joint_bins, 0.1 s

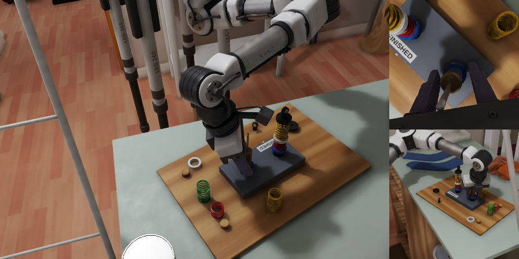R joints -17 110 90 102 85 101 -138, 690 -225 63, 22 29 -93, 81 -59 1, 40. Torso joints 637. Base. Camera 1026 -535 624, -61 35 -71, 56 83 -8

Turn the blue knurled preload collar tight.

131 128 130 120 122 132 109 93 128 128 128 128
